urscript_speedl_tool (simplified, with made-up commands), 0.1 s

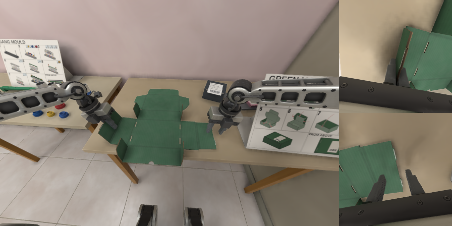R 199 412 293, -9 100 1, 99 9 -6, 45. L -262 422 323, 32 95 -2, 95 -32 -6, 2. Base. Head 3 46. Camera 453, 0 72 70, 100 0 0

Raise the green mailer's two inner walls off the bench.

right: speedl(in_tool([0.003, -0.006, 0.040, 0.00, 0.00, 0.00]), a=5)
right: rq_move(150)
left: speedl(in_tool([0.000, 0.000, 0.000, 0.00, 0.00, 0.00]), a=5)
left: rq_move(255)
set_base([0.000, 0.000, 0.00])
set_head([0.00, 0.00])
